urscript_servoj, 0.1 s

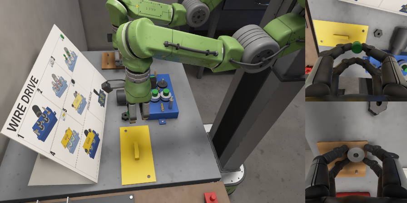R joints -6 2 25 77 132 131 49, 498 -152 25, 0 0 -100, 0 100 0, 34, tips 18 -25 147, 18 25 147, -18 24 147, -18 -24 147. L joints 6 -28 83 52 129 136 -142, 462 238 126, 1 0 -100, 8 -100 0, 13, tips 18 16 146, 18 -13 145, -18 -5 142, -18 4 142. Torso joints 812. Base. Camera 498 650 635, -13 -66 -74, -99 13 6
servoj([-0.1096, 0.0309, 0.4425, 1.3466, 2.3069, 2.2900, 0.8509]) # right
rq_move(186) # right
set_thumb([0.018, -0.025, 0.147]) # right
set_index([0.018, 0.025, 0.147]) # right
set_middle([-0.018, 0.024, 0.147]) # right
set_ring([-0.018, -0.024, 0.147]) # right
servoj([0.1053, -0.4961, 1.4538, 0.9103, 2.2558, 2.3668, -2.4840]) # left
rq_move(228) # left
set_thumb([0.018, 0.016, 0.146]) # left
set_index([0.018, -0.013, 0.145]) # left
set_middle([-0.018, -0.005, 0.142]) # left
set_ring([-0.018, 0.004, 0.142]) # left
set_torso([0.812])
set_base([0.000, 0.000, 0.0000])

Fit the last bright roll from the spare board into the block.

servoj([-0.1093, 0.0319, 0.4399, 1.3453, 2.3088, 2.2870, 0.8525]) # right
rq_move(202) # right
set_thumb([0.018, -0.019, 0.147]) # right
set_index([0.018, 0.019, 0.147]) # right
set_middle([-0.018, 0.018, 0.147]) # right
set_ring([-0.018, -0.018, 0.147]) # right
rq_move(255) # left
set_thumb([0.018, -0.014, 0.130]) # left
set_index([0.018, 0.029, 0.114]) # left
set_middle([-0.018, 0.027, 0.119]) # left
set_ring([-0.018, -0.028, 0.119]) # left
